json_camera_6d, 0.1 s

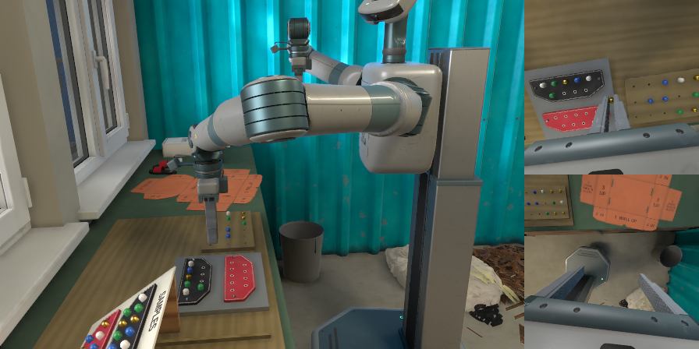R 132 -251 1488, 3 96 29, 10 -30 95, 128. L -125 160 1055, 3 95 30, -7 -30 95, 11. Base. Camera 537, -3 -96 -29
{"right": {"position": [0.132, -0.251, 1.488], "rotation": [-0.995, -0.002, 0.105, 0.100, -0.295, 0.950], "gripper": 0.128}, "left": {"position": [-0.125, 0.160, 1.055], "rotation": [-0.997, 0.048, -0.061, -0.072, -0.297, 0.952], "gripper": 0.011}, "base": [0.000, 0.000, 0.000]}

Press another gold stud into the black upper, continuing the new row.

{"right": {"position": [0.132, -0.251, 1.488], "rotation": [-0.995, -0.002, 0.104, 0.100, -0.296, 0.950], "gripper": 0.128}, "left": {"position": [-0.132, 0.179, 0.994], "rotation": [-0.997, 0.048, -0.062, -0.073, -0.290, 0.954], "gripper": 0.000}, "base": [0.000, 0.000, 0.000]}
